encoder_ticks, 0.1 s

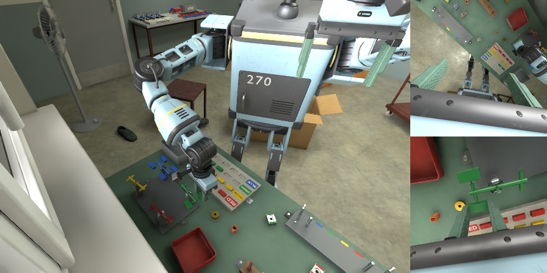R joints 99 31 -115 92 85 -63 100, 476 -167 852, 0 0 -100, -60 -80 0, 33. L joints 134 16 -82 66 -67 116 -122, 474 98 1338, -1 0 -100, 0 -100 0, 110. Torso joints 493. Base. Camera 921 -23 1509, -74 -22 -64, -29 96 1
3178,2396,742,3091,3014,1331,3183,33,3570,2228,1117,2805,1281,3363,661,110,493,0,0,2048

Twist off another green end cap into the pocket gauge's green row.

3170,2398,753,3089,3015,1320,3333,0,3570,2227,1117,2804,1281,3363,660,110,493,0,0,2048
